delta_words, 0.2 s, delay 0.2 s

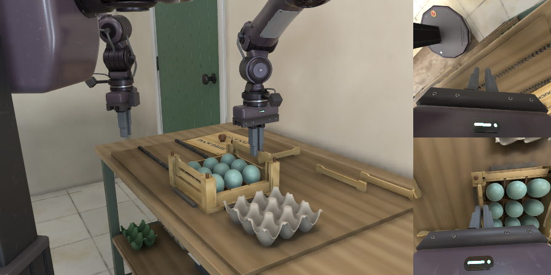R 118 310 937, 1 100 -2, -87 0 -49, 5. L -241 279 1055, 0 100 0, 22 0 97, 13. Base. Camera 416, -1 28 96, 100 3 0

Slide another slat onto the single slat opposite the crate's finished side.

R down 10 away 1 tipaway 1 close 5 L right 0 B500500500
